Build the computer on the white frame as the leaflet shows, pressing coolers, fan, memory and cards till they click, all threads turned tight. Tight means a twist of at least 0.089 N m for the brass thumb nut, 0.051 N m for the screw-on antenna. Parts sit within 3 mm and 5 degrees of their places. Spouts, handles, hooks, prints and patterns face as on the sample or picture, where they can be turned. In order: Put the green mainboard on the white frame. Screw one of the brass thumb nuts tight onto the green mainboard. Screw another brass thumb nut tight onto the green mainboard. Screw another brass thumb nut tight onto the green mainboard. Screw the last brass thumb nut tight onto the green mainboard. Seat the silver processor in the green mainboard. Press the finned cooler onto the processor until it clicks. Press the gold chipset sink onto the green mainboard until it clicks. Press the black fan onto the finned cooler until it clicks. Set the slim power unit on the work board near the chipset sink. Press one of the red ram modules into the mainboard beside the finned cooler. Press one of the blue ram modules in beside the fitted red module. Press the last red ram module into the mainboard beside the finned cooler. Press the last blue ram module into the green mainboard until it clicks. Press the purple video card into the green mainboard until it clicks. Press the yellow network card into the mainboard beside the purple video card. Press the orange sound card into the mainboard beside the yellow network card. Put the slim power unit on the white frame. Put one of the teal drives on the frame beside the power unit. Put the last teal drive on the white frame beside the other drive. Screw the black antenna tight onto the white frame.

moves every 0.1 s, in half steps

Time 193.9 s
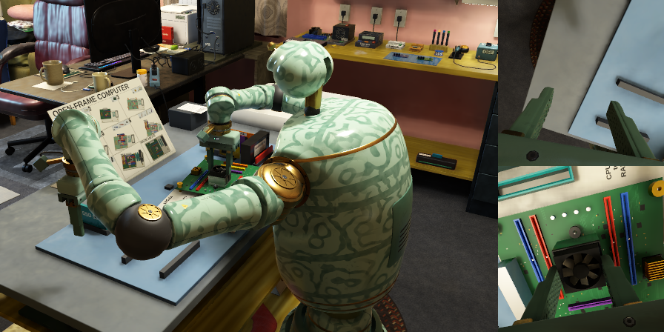C526 R478670595498600499405499532046e520632652 L414647481499600500532500595063e452615428

R498512501
R498504501
R498496501
R498494501
hold
hold
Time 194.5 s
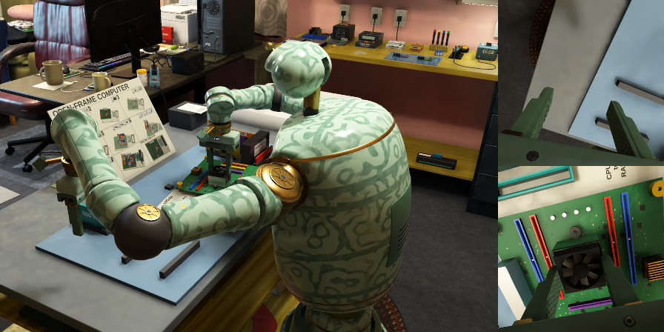C526 R478670595499600499405499532046e520632652 L414647481500600500532500595063e452615428

R497498502
R497500502499500498511
hold
hold
hold
hold
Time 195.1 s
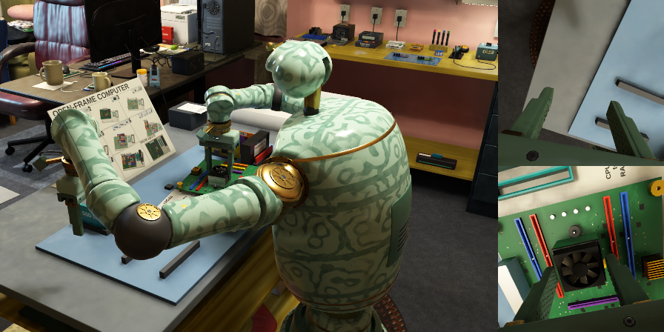C526 R478670595499600499405500532057e520631652 L414647481500600500532500595063e452615428

hold
hold
R497486499
R499468503500500500488
R503458514500502500500
R510458531
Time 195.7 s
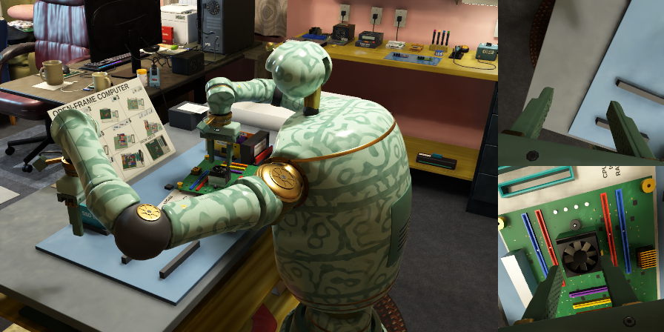C526 R479663597499600499406499533045e521627653 L414647481500600500532500595063e452615428

R524464560500504500500
R537474587500506500500
R546482607499508498500
R550488618501508497500
R554496621501508497500
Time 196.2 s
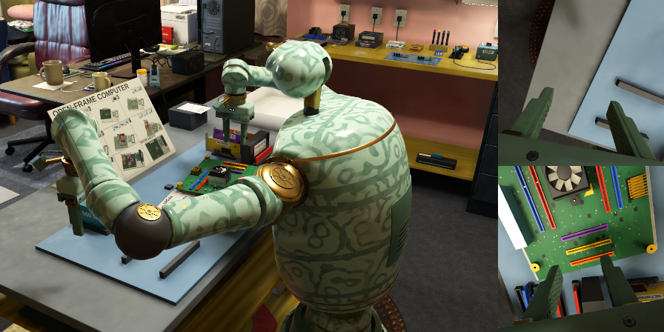C526 R490657622499600499408499539045e542622663 L414647481500600500532500595063e452615428

R554500621501508497500
R554506621501508497500
R552510622502508499500
R550518614502508499500
R544524599502506499500
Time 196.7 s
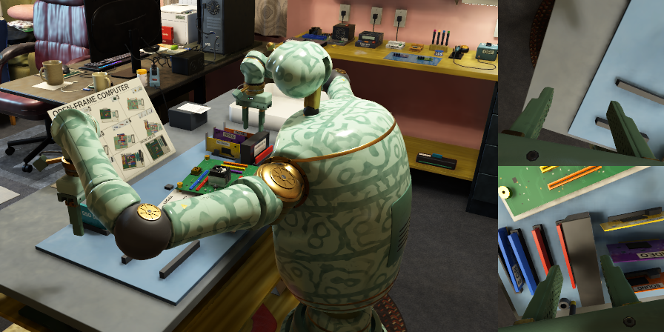C526 R505658653499600499411500545045e569622666 L414647481500600500532500595063e452615427

R532534574501504497500
R517536548
R507526524502502499500
R500512509
hold
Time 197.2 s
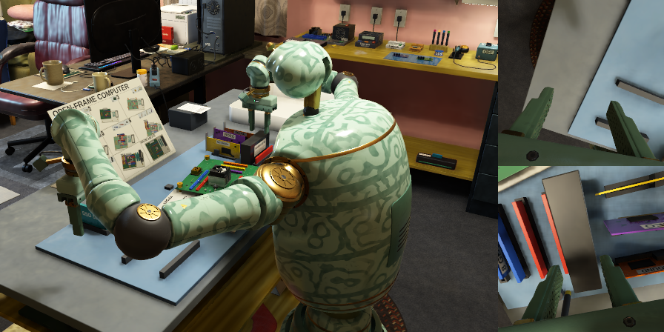C526 R509664661500600499412500547045e576624666 L414647481500600500532500595063e452615428

hold
R491508491502500499500
R485512481502502499500
R481516474
R481520474501502502500
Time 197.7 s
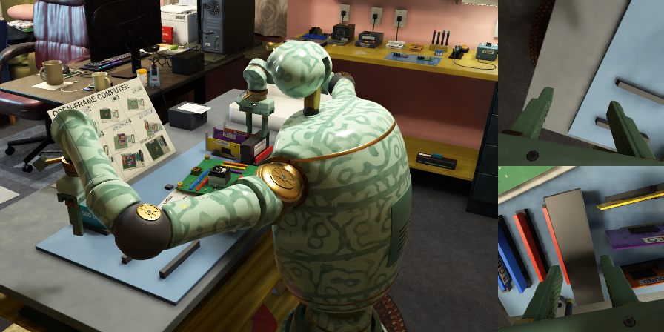C526 R506666657501600501412500548045e574625666 L414647481500600500532500595063e452615428

R487530485
R495538496
R498538501
R497532502
R497520502
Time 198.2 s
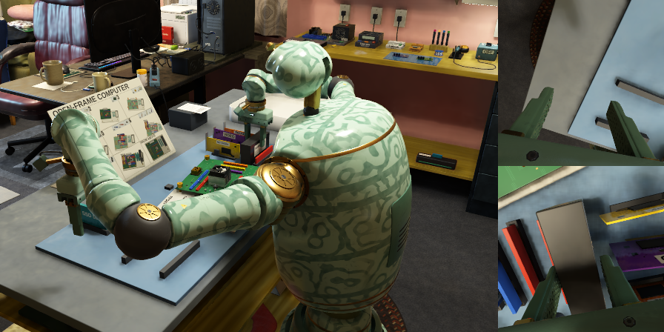C526 R505674655500600501412499548045e573628666 L414647481500600500532500595063e452615428

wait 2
R497502502500500500460
R497502502500500500460
R497504502500500500490
R497504502500500500490
R497504502500500500490
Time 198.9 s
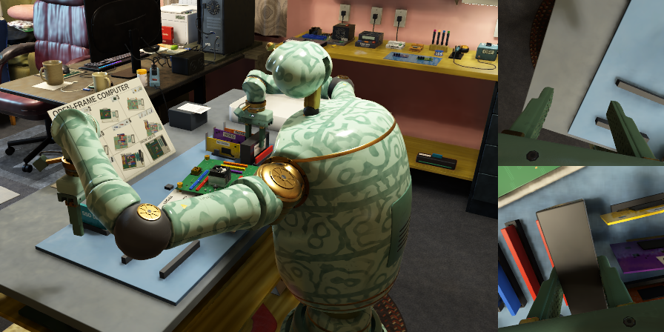C526 R506674655500600501412499548038e574628666 L414647481500600500532500595063e452615428

hold
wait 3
R497472502
R497436502
R497402502
R495386498
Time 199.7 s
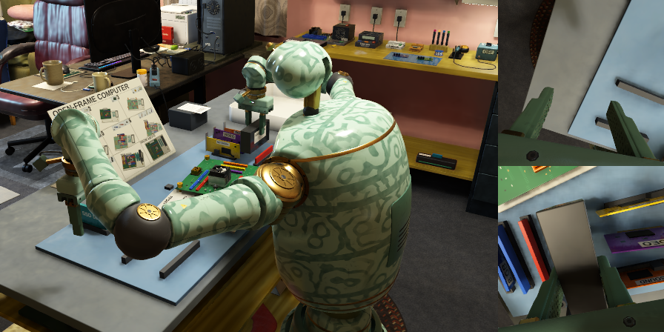C526 R506660655500600501412499548038e572625666 L414647481500600500532500595063e452615428

R483406494
R467440486500498500500
R443466472500496500500
R420476460500494500500
R398484449500492500500
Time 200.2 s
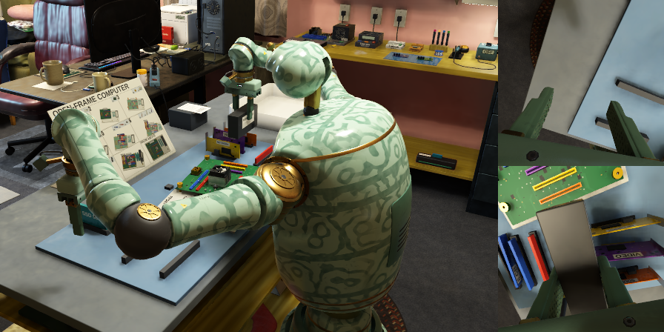C526 R492646648500600501411500545038e558618666 L414647481499600500532500595063e452615428

R387490442500490500500
R383496439500490500500
R383502439499490503500
R383508439499492503500
R384512441501492502500
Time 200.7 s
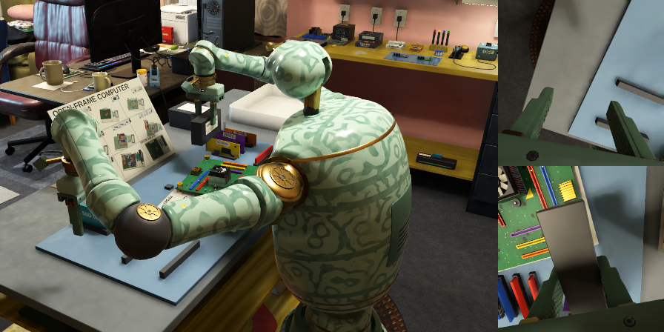C526 R463647632500600500407500538038e528615656 L414647481499600500532500595063e452615428

R393518443501492502500
R405528453499492503500
R430564466498494501500
R457596481500496500500
R477602492
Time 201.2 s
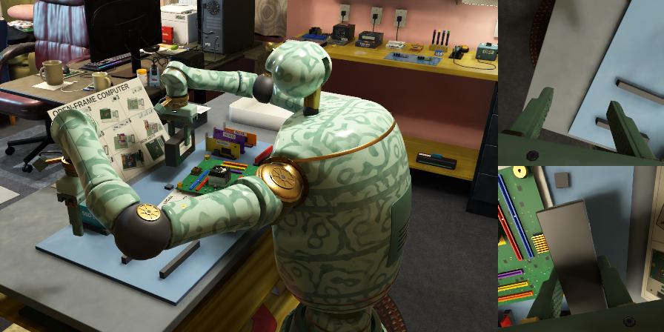C526 R445662622500600501405500533038e510621643 L414647481500600500532500595063e452615428

R490584499
R498548501
hold
R497502502
hold
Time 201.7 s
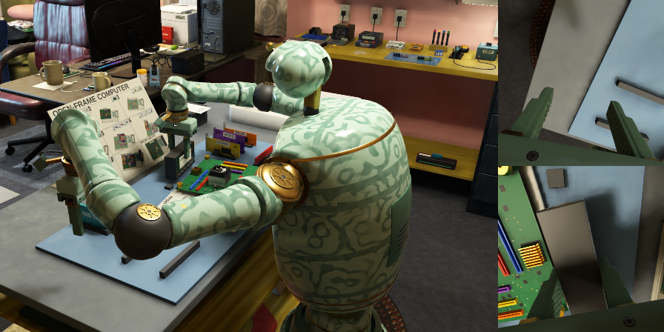C526 R445671622500600501405500533038e510629644 L414647481500600500532500595063e452615427

hold
hold
R497502502
R495508503
R494514501
R496516500
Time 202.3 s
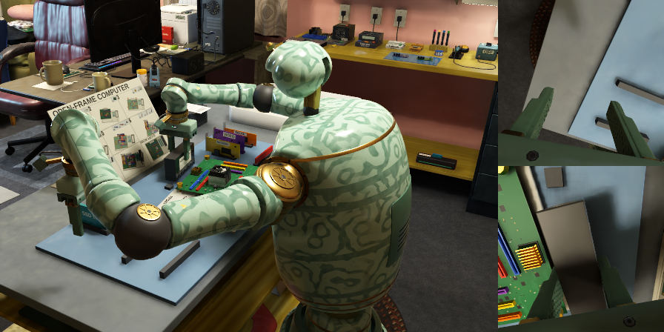C526 R444673622500600501405500533038e510630644 L414647481500600500532500595063e452615427

R496514500
R497510502499500498500
hold
hold
R496506500500500500511
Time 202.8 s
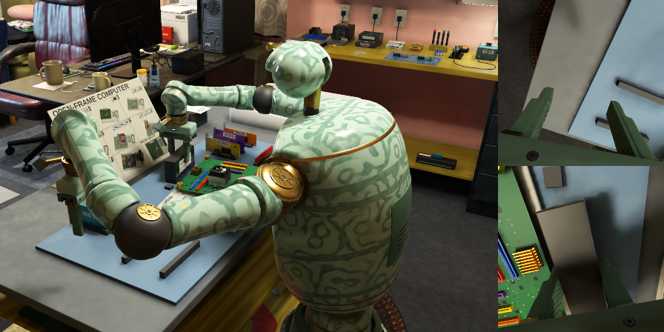C526 R444674622500600500405500533038e510631644 L414647481500600500532500595063e452615428

hold
R497506502
hold
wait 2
R494492501
R494478501
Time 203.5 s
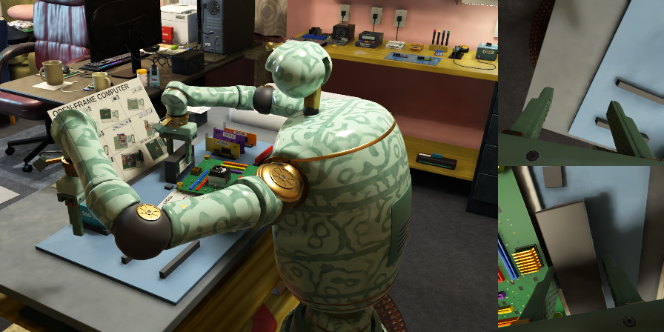C526 R444674622500600500405500533049e510631644 L414647481500600500532500595063e452615428

R497460502
R497448502
R497454502
R496468500
R494486501
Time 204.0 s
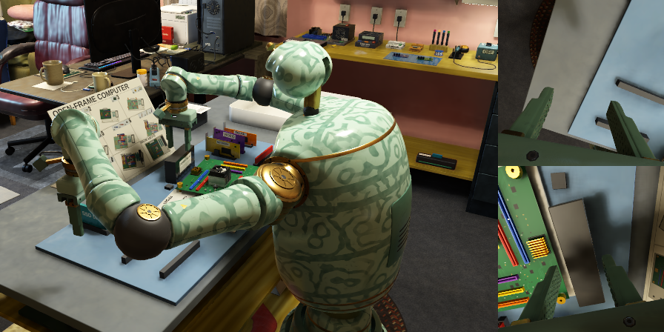C526 R444663622500600500405500533049e509623643 L414647481500600500532500595063e452615428

hold
hold
R497502502
B499500500
B491500500
B477500500
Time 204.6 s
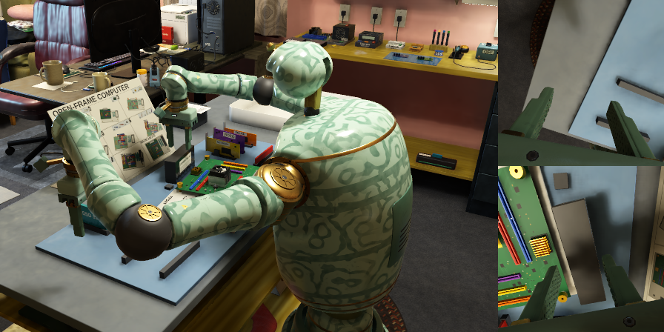C526 R446663621500600500405500533049e510623642 L415647480500600500532500595063e453615427

B467500500
B467500500
B479500500
hold
hold
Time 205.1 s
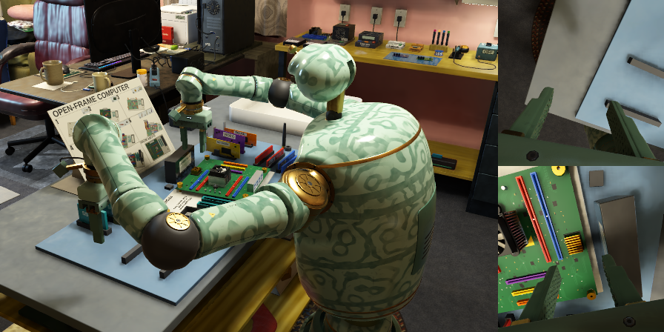C526 R456662616500600500405500533049e521623637 L426647475499600500532500595063e464615421

hold
hold
hold
hold
hold
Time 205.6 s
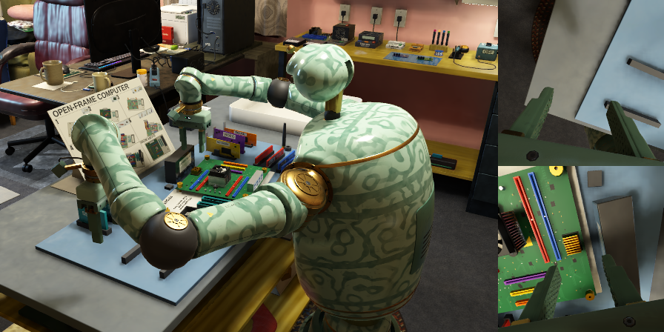C526 R456662616500600500405500533049e521623637 L426647475500600500532500595063e464615421

hold
hold
R497496502 L497504502
R497488504500500500465
R508478509
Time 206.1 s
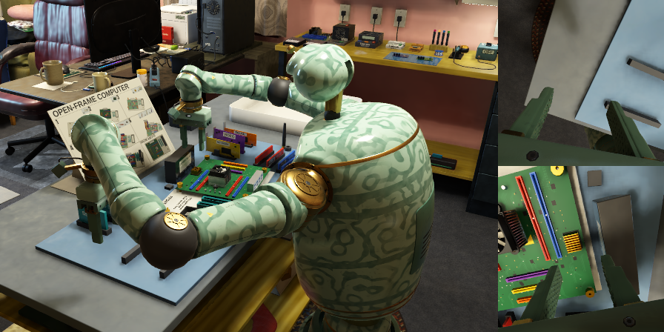C526 R457660616500600501405500533031e521622637 L426647475500600500532500595063e464615421

R522474520500502500500
R548482537500504500500
R573492553499506498500
R592502565499508498500
R600510572499508498500
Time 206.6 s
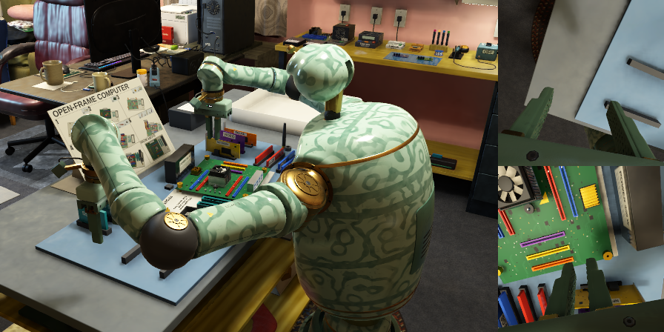C526 R475657628500600501407499537014e536620648 L426647475500600500532500595063e464615421

R606518574499508498500
R607522575499508498500
R608526574499510498500
R607532573499510498500
R598538569499508498500
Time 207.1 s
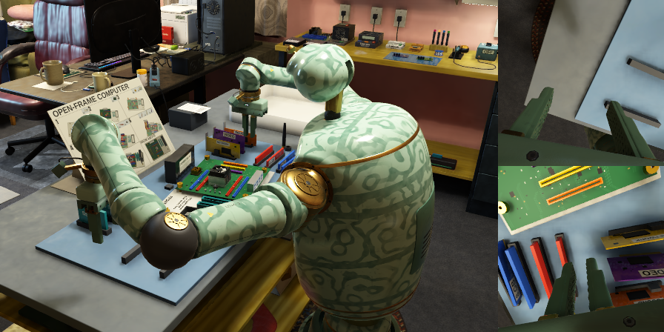C526 R503663647499600501410499545014e567624659 L426647475500600500532500595063e464615421

R587544561499506498500
R562560545499504498500
R538572527
R515552515500502500500 L497504502
hold
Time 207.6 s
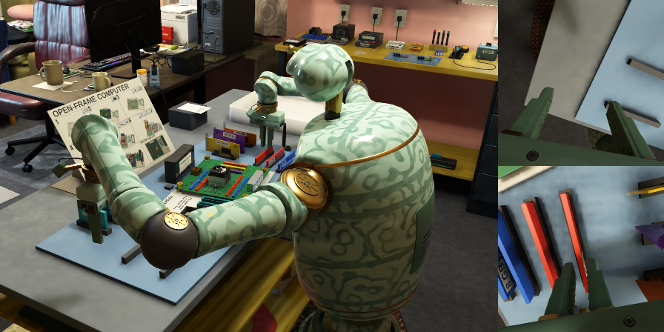C526 R515676656500600500412500547014e584629660 L426647475500600500532500595063e464615421

hold
hold
R493508492
R488512484499500498500
R487516482
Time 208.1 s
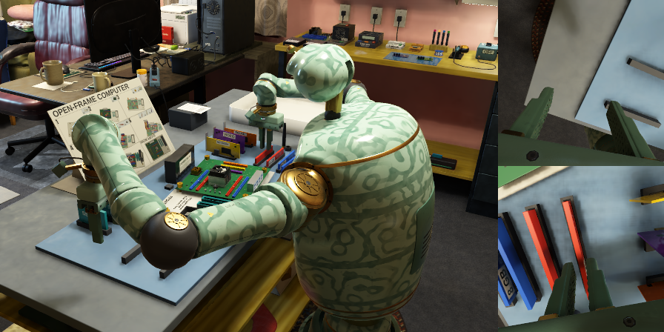C526 R514677653500600500412500547014e583630660 L426647475500600500532500595063e464615421

R488520486
R493528495
R497534499
R498526501
hold
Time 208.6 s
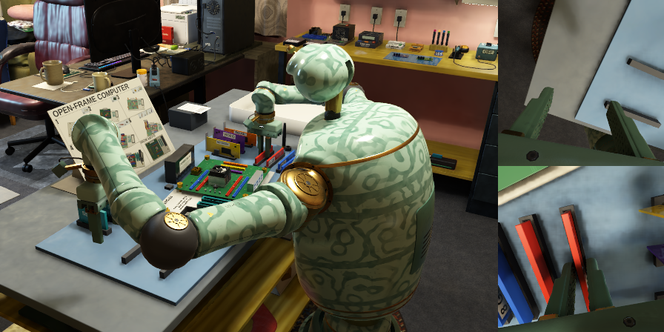C526 R513683652500600500412500547014e582632660 L426647475500600500532500595063e464615421

hold
R497502502500500500486
hold
hold
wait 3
R497476502
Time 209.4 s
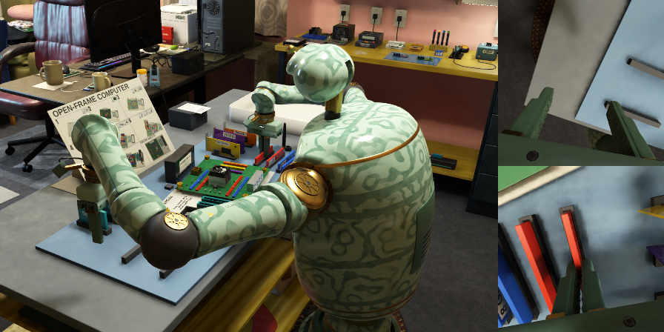C526 R513683651500600500412500547004e582632660 L426647475500600500532500595063e464615421

R496450500
R488442491
R476450477502498499500
R454452455502496499500
R436452435499494498500
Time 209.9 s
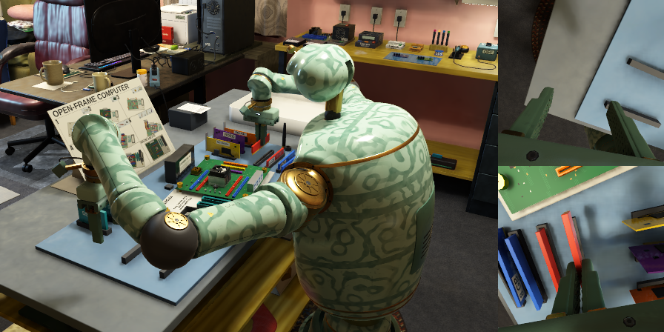C526 R509669646500600501411500546004e575628660 L426647475499600500532500595063e464615421

R422452418497492499500
R412456409498492501500
R410460406501492502500
R410464406501490502500
R412468405498490501500
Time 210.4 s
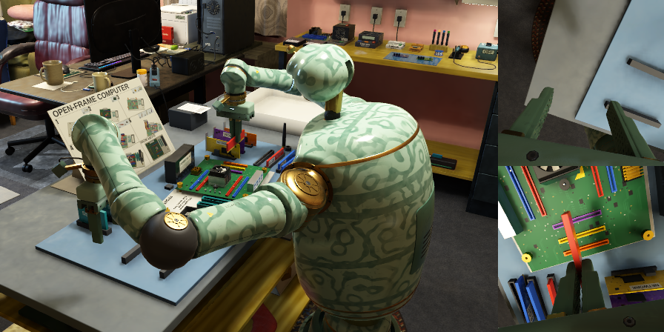C526 R487657622501600501408500539004e546622654 L426647475499600500532500595063e464615421

R413474407498492501500
R419484413499492503500
R427500424499492503500
R445548444
R465592467498496501500
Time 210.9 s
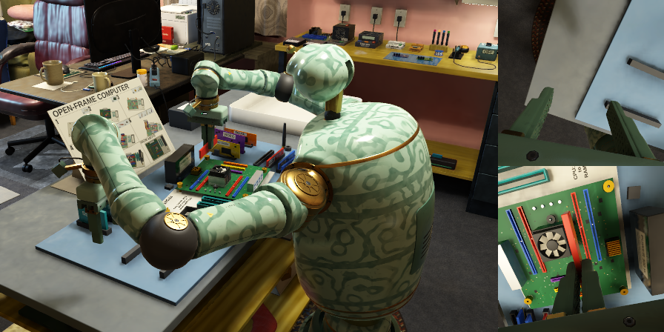C526 R468656601500600501406500533004e524621640 L426647475499600500532500595063e464615421

R483594486
R494572497
R498550501
R498538501
R497524502
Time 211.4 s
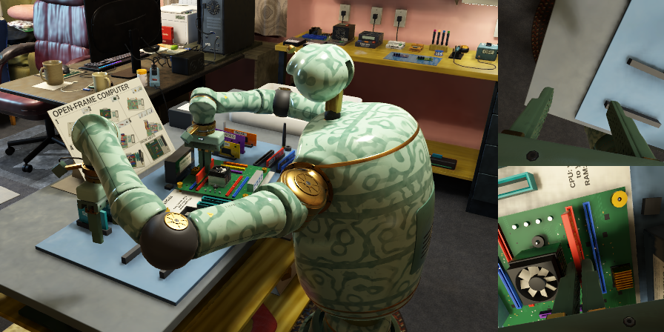C526 R467673599500600500405500532004e524632639 L426647475499600500532500595063e464615421

hold
hold
hold
R498506501
R498510501500502500500
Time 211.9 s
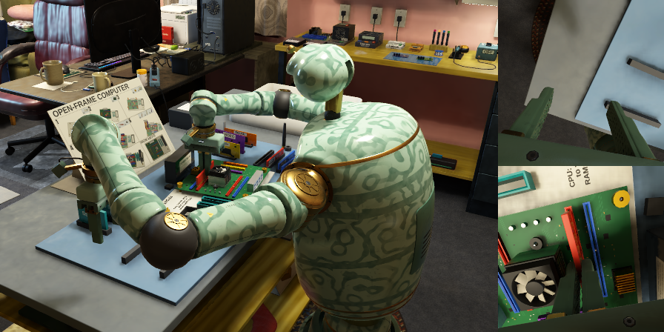C526 R467674599500600500405500532004e524633639 L426647475500600500532500595063e464615421

R498512501
R497512502
R497516502
R496522500
R497528502
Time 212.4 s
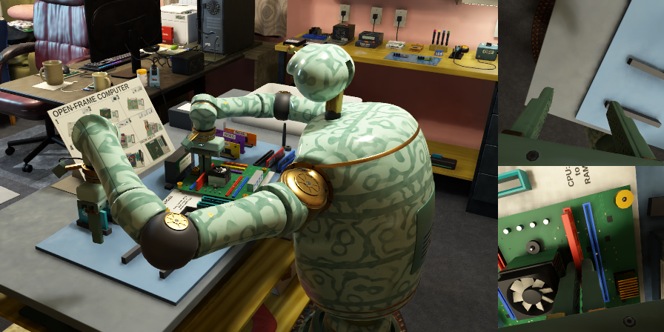C526 R467677599499600500405499533004e524634639 L426647475499600500532500595063e464615421

R497532502
R497538504
R497542504
hold
hold
R497528502
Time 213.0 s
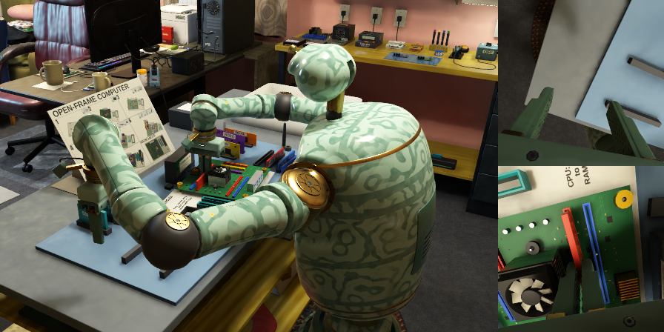C526 R467677599498600500406499533004e524635639 L426647474499600500532500595063e464615421

R497516502
R498506501
R498500501
R498498501
hold
